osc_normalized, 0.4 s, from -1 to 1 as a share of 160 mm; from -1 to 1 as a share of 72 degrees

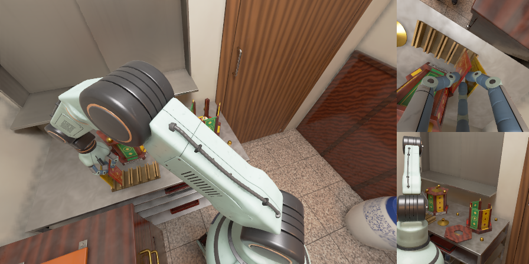R 484 314 160, 0 0 -100, 29 96 -1, 13, tips 0 -15 146, 12 7 147, -12 7 147. Base. Head -34 51. Camera 32 168 756, 52 -35 -78, -56 -83 0

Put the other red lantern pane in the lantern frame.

[0.002, 0.001, -0.026, 0.000, 0.000, 0.000, 1.00, 0.000, 0.021, 0.001, -0.023, -0.013, -0.003, 0.039, -0.022, 0.003, 0.000, 0.000, 0.000, 0.000, 0.000]
